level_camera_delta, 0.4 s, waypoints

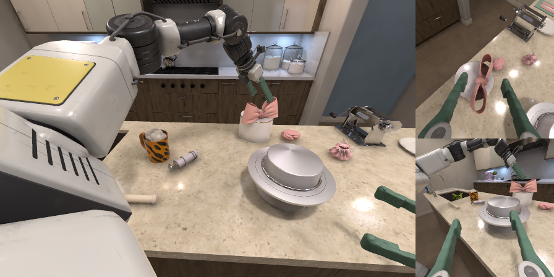R 324 295 185, -68 14 72, 72 -7 69, 121. L 234 235 715, 54 78 31, 50 0 -87, 84. Camera 467, 0 54 84, 100 0 0

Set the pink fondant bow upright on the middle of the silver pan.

R500500500 L512553507500501500500
